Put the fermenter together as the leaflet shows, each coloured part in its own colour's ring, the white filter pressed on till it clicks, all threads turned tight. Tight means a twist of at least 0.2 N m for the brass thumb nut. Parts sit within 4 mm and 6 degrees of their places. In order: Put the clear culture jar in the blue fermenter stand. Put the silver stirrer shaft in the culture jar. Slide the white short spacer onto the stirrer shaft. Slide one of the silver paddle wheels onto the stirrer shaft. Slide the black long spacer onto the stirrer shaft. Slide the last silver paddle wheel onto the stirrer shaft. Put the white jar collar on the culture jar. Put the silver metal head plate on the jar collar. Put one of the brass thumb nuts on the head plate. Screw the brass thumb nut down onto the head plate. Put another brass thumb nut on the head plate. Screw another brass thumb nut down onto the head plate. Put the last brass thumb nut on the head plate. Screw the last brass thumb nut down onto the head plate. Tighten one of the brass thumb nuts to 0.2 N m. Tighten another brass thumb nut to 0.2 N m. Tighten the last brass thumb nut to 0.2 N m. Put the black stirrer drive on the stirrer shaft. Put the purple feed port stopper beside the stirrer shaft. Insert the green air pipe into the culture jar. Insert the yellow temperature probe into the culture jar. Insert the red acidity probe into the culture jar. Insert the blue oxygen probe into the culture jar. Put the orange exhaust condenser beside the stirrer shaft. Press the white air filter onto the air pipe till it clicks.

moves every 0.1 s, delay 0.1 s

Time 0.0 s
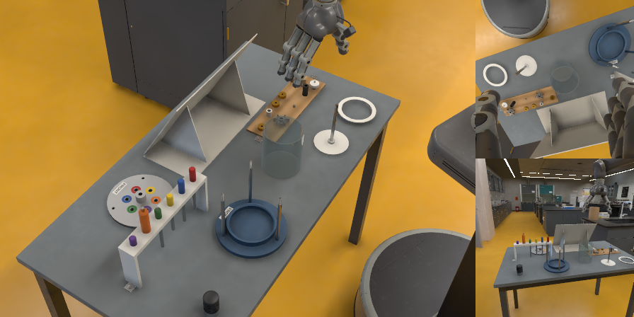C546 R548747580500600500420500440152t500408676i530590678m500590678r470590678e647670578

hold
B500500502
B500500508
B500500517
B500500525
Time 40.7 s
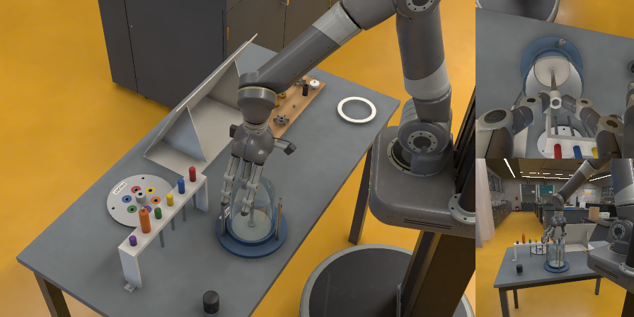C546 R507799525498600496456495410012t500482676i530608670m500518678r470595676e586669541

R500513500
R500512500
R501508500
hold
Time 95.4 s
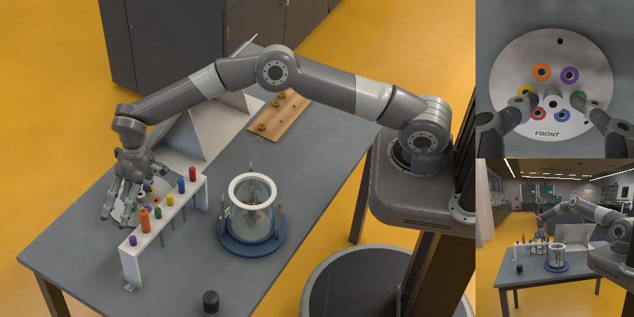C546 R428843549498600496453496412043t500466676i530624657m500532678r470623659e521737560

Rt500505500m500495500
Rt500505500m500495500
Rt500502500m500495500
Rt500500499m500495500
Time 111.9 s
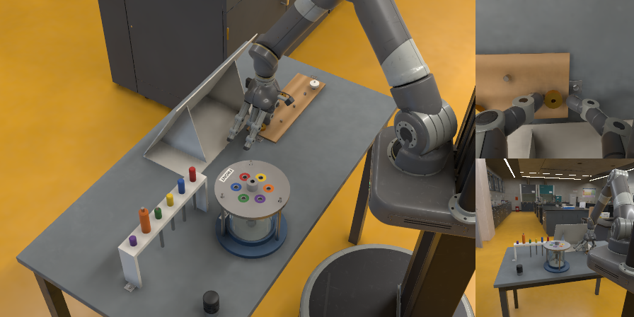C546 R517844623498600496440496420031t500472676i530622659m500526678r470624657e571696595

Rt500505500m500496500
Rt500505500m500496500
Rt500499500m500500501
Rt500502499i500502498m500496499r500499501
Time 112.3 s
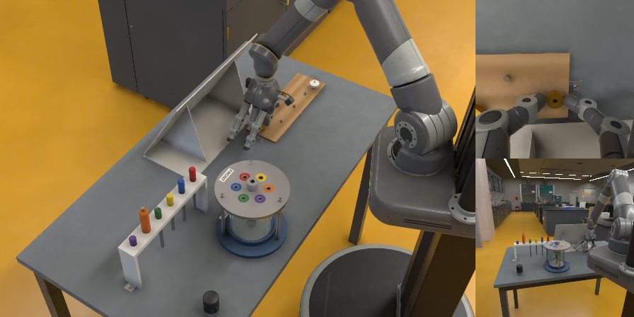C546 R517844623498600496440496420024t500476676i530622659m500523678r470624657e571696595

Rt500505498i500498501m500491497r500495504
R500498500t500506498i500494505r500493506
R500490500t500506498i500492506r500492506
R500479500i500494504r500492506
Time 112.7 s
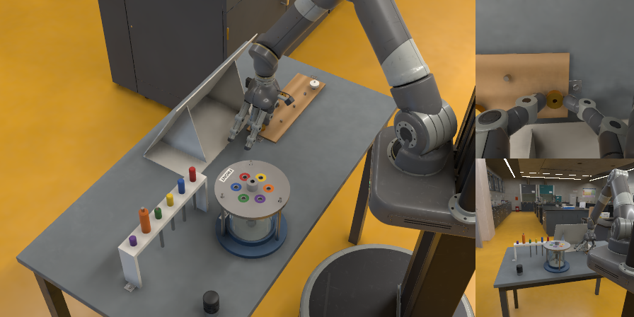C546 R517843623498600496440496420022t500476676i530615665m500522678r470619662e571696595

R500467500i500496503r500492506
R500457500i500499500r500492505
R500447499i500501499r500492505
R498441494500497500500r500492505
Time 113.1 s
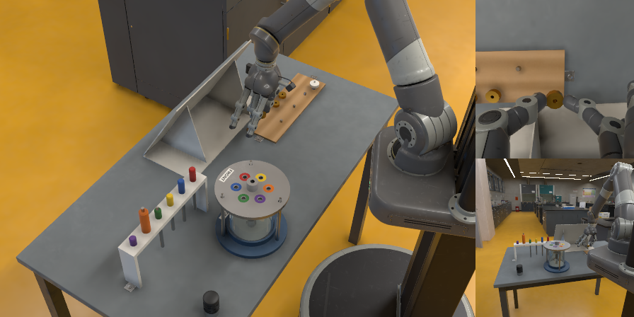C546 R517827623497600497440496420022t500476675i530607671m500522678r470609669e576689589

R495443481500490500500i500495503r500492505
R490450466500483499500r500493504
R488462453500477499500
R487472444499473499500
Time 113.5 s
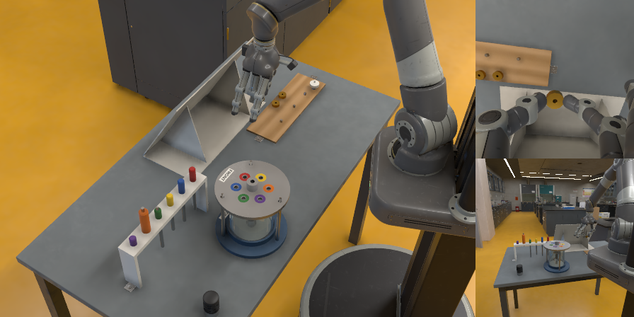C546 R514803612497600497456496410022t500476675i530604673m500522678r470600674e585678576

R489481440499470499500
R492487438499469499500i500498501r500498501
R495492436499468499500
R498494437499468500500
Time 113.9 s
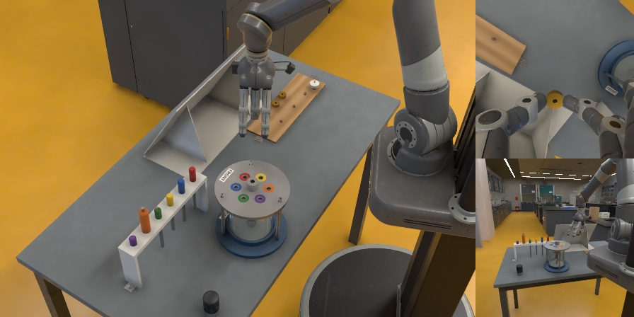C546 R510795585500600496501496400022t500476675i530602674m500522678r470598675e588673564

R501495438499469500500
R504495438500469500500
R508496437500468500500
R511496438499469500500
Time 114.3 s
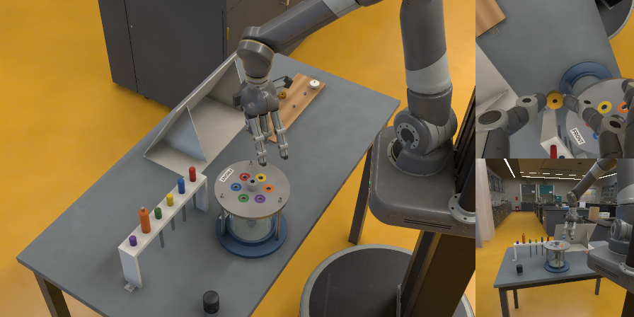C546 R511793558502600497548497412022t500476675i530601674m500522678r470597676e591669554

R514495439499469499500
R517495440499469499500
R519496442499470500500
R520496447499473500500
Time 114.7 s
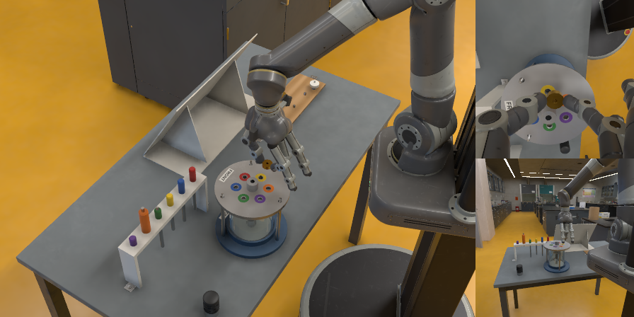C546 R518791531503600499583497445022t500476675i530601674m500522678r470597676e596667543

R518496457499478499500
R514498469499484499500
R507499484499491500500
R502499495
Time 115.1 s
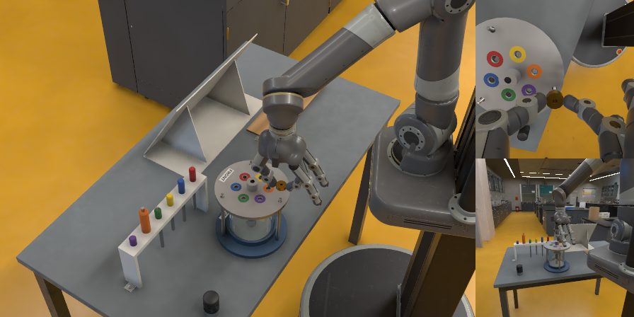C546 R525790514504600500596496472022t500476675i530601674m500522678r470597676e602666536

hold
hold
hold
hold
R499508500t500512496i500501499m500482493r500502498
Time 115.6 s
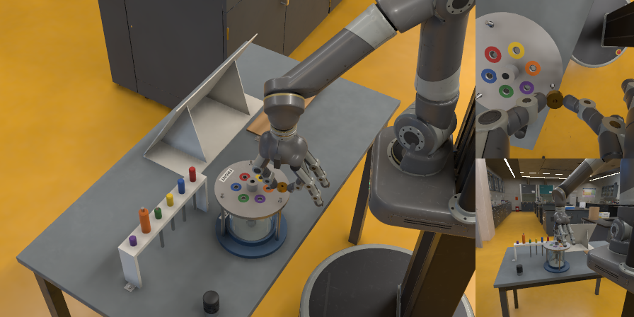C546 R525790513504600499596496473022t500476675i530601674m500522678r470597676e602666535

R498515500t500522491i500502498m500468485r500504497
R498517500t500528487i500500499m500459478r500502499
R500516501i500497501r500499501
R501514500i500494503r500496502
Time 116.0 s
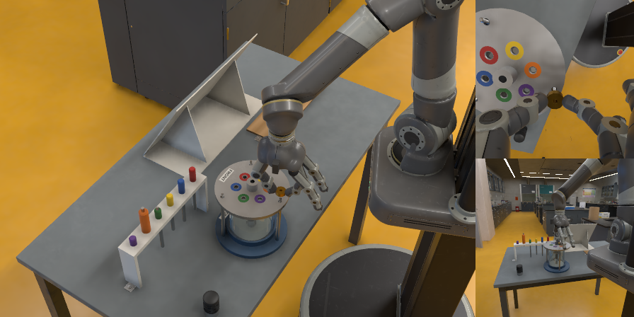C546 R525795513504600499596496473019t500478675i530602673m500521677r470600674e597667539

R500511500m500459478e489503511
R500506500i500496502r500497501
R500502501
hold
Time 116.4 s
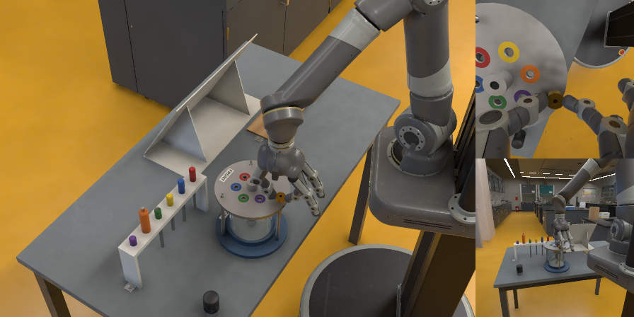C546 R525800513504600499596496473019t500478675i530596676m500521677r470596676e592668544

hold
Rt500494502i500514492m500486496r500514493
Rt500491503i500517491r500517491
Rt500490503i500516490r500516490
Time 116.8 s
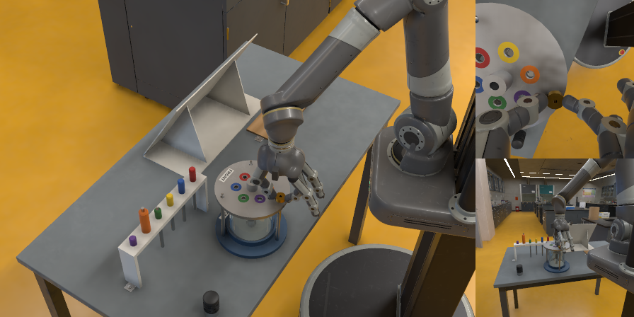C546 R525800513504600499596496473020t500477675i530598675m500521677r470598675e592668544

Ri500516489r500516489
Rt500501500i500515488r500515488
Rt500505498m500488496r500511491
Rt500506498m500487496r500505495
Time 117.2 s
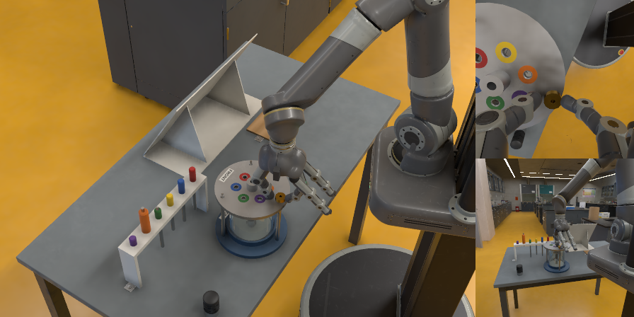C546 R526800513504600499596496473026t500469678i530622660m500518677r470622660e592668543

Ri500505495r500505495
Rt500504499
Rt500506498r500504496
Rt500508498
Rt500510497
R497500500500504500500t500511497
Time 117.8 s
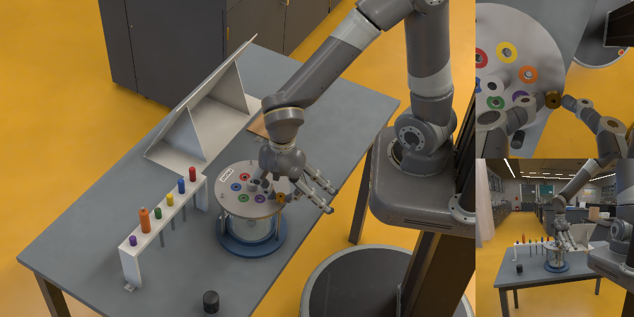C546 R525800513504600499596496473021t500474676i530624657m500519678r470625657e592668544

R498500501500522500500m500486496
R498500501500542501500
R499500501500551501500
R499500501500552500500
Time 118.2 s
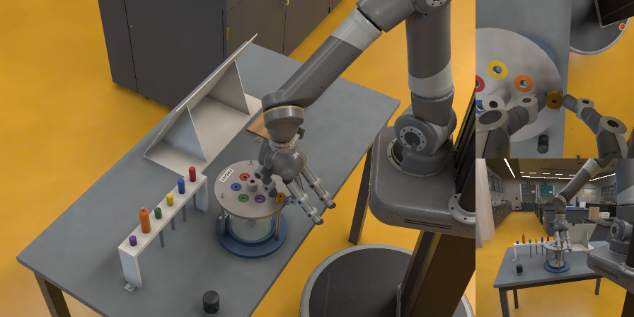C546 R525800513503600497576496435021t500476676i530625657m500520678r470625657e593668542

R499500501500551500500
R500500501500550501500
R500500501500550501500
R500500502500549500500
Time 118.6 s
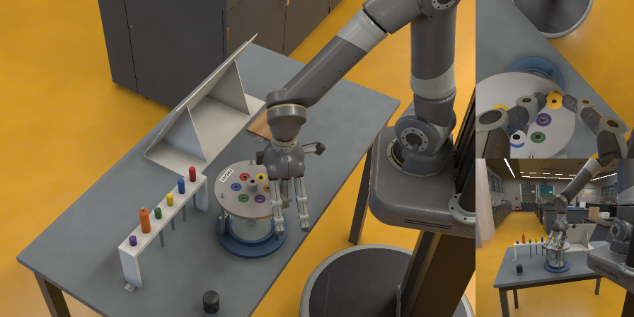C546 R525800513500600496508496400021t500476676i530625657m500520678r470625657e596667539

R501500501500548500500
R501500501500547500500
R501500501500545500500
R501500501500545500500
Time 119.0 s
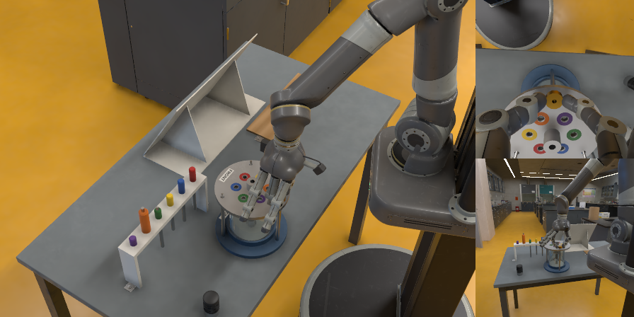C546 R525800513497600496439495421021t500476676i530625657m500520679r470625657e599667537

R502500500500544500500
R502500500500544500500
R501500500500544499500
R501500500500543499500
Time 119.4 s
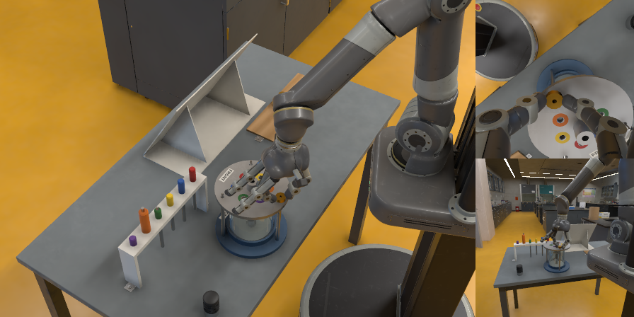C546 R525800514495600499403495478021t500476676i530625657m500520679r470625657e600667536

R502500500500543500500
R502500499500544500500
R501500499500544500500
R501500499500544499500
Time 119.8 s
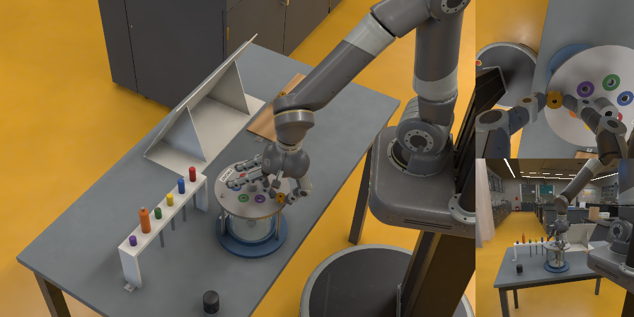C546 R525800514496600502410495544021t500476676i530625657m500520679r470625657e599667536

R501500499500545499500
R501500499500545500500
R501500499500546500500
R500500499500547500500
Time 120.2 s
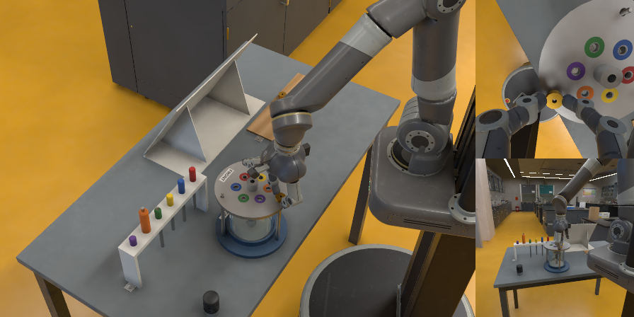C546 R525800513498600504459495591021t500476676i530625657m500521679r470625657e597667536

R500500499500547500500
R500500499499547500500
R499500499499548500500
R499500499500548500500
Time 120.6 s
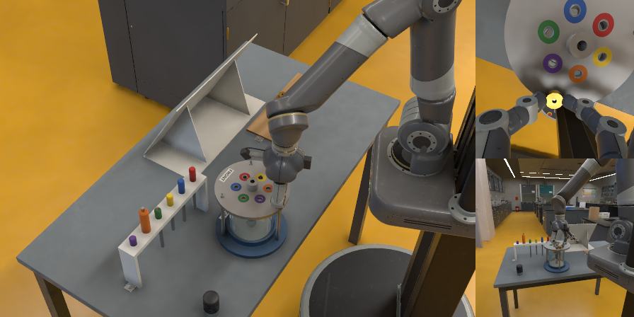C546 R525800513501600504531496595020t500476676i530625657m500520679r470625657e595667537

R499500499500545500500
R500500499500528500500
hold
R499500499500501501500
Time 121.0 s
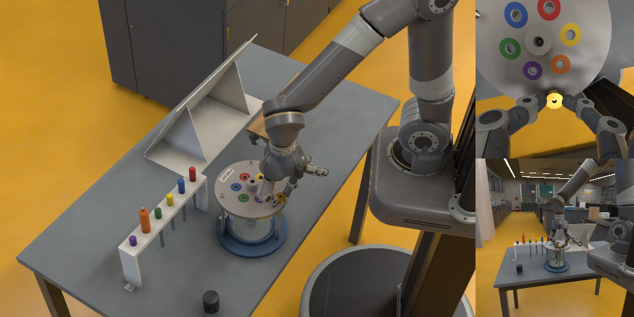C546 R525800513504600503575495566020t500476676i530625657m500520679r470625657e594668537

hold
hold
Rt500488500m500509500
Rt500484499
Rt500485498m500509499
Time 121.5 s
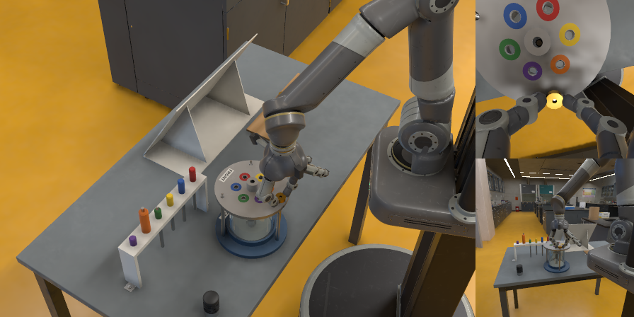C546 R525800513503600503575496566023t500475676i530625657m500521679r470625657e594667537

Rt500492500m500508500
Rt500501501m500503500
Rt500504501
Rt500505500m500499500
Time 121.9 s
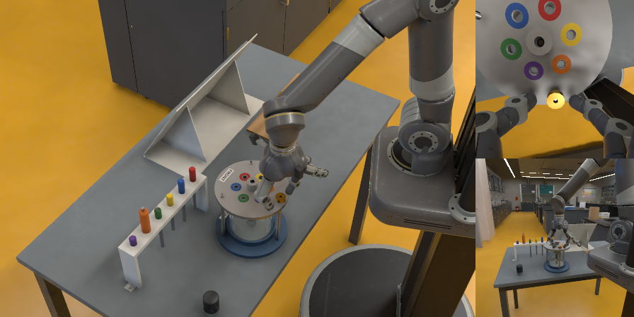C546 R525800513503600503575496566046t500462675i530625657m500532678r470625657e594667537

hold
Rt500502500
hold
hold
R501500501499479500500
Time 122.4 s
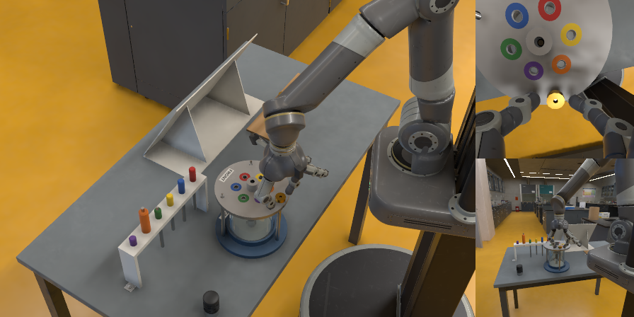C546 R525800513503600503575496566040t500467676i530625657m500531678r470625657e594667537

R502500501499457500500
R502500501500451500500e503500503
R500500501500452500500
R499500501500453500500
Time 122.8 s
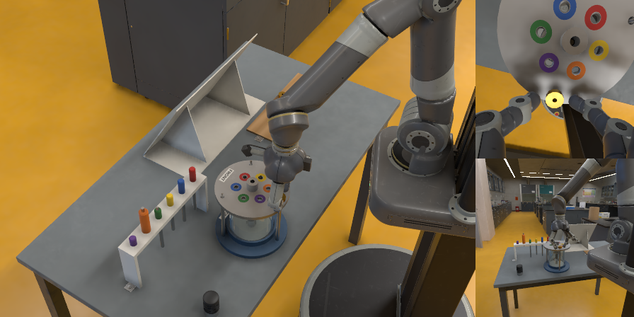C546 R525801513501600504524496597040t500467676i530625657m500531678r470625657e595667537

R500499500500454500500
R501499500500455500500i500503497
R500500501500455499500
R500500501500455499500
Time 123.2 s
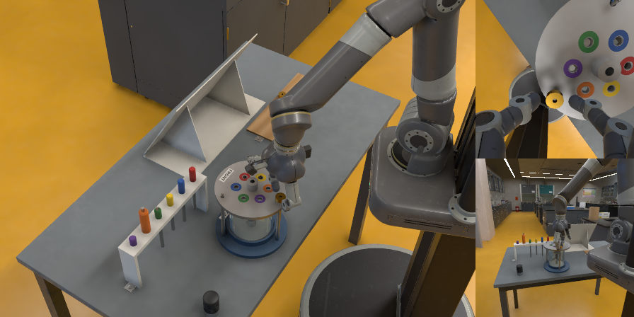C546 R525800514498600503455496589040t500467676i530625657m500531678r470625657e597667537

R500500500499454500500
R500500500499454500500
R499500500500455499500
R499500500500455499500
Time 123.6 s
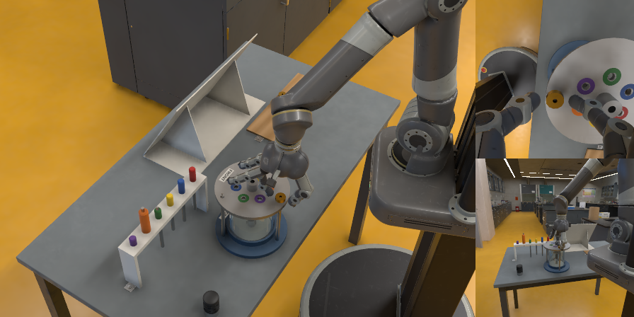C546 R525800514497600501408497538040t500467676i530625657m500531678r470625657e598667537

R500500500500455500500
R500499500500455500500
R500499500500455500500
R499500500500455499500
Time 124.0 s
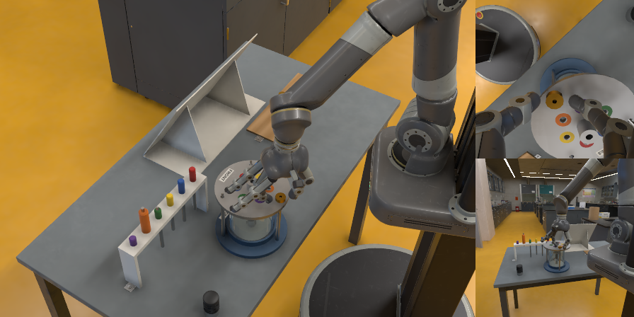C546 R525800513498600499405498469040t500467676i530625657m500531678r470625657e598667537

R500500500501454499500
R500500500501453500500
R501500500500453500500
R501500500500453500500
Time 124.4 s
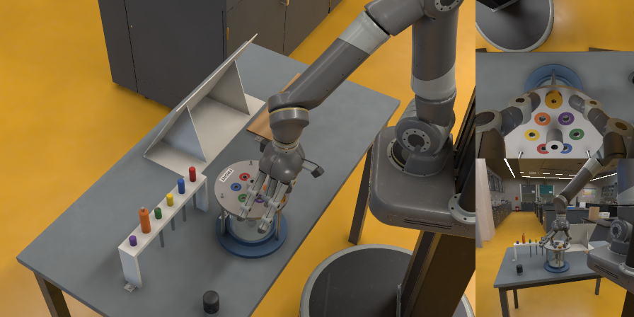C546 R525800513499600499449498414040t500467676i530625657m500531678r470625657e597667538

R500500499501453500500e496501506
R500500499501452500500
R500500501501451500500
R501500500501451500500
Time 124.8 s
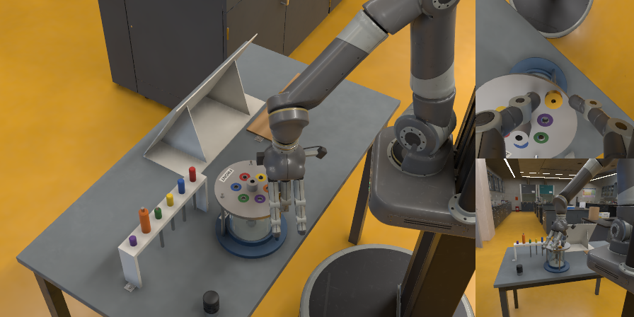C546 R525800513500600499520499402040t500467676i530625657m500531678r470625657e596667540

R501499500500451500500
R500499500500451500500
R500500500501451500500
R501500500501456500500
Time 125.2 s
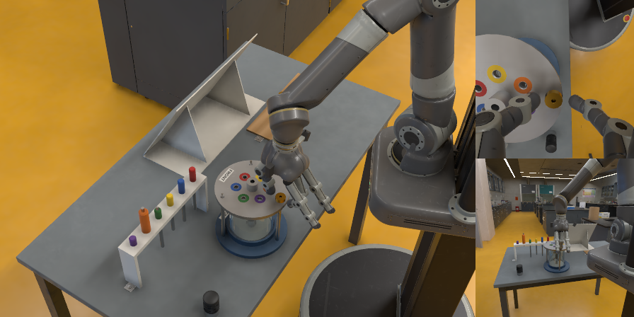C546 R525800513500600500582500443040t500467676i530625657m500531678r470625657e596667540

R501500500500474500500
hold
hold
Rt500502500m500498500
